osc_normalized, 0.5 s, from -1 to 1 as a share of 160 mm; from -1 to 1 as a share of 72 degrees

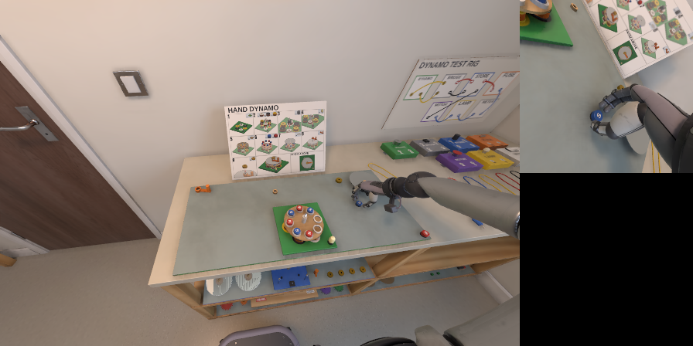R 467 -427 32, 0 0 -100, 93 35 0, 25, tips 13 21 104, 20 58 105, 5 58 105, -8 34 55. Base. Camera 132 -13 545, 72 -9 -69, -13 -99 0

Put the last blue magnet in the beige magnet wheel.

[0.003, 0.001, -0.016, 0.000, 0.000, 0.000, 0.54, 0.001, 0.015, 0.000, 0.000, -0.020, 0.000, 0.000, -0.020, 0.000, 0.000, 0.000, 0.003, 0.000, 0.000, 0.000]
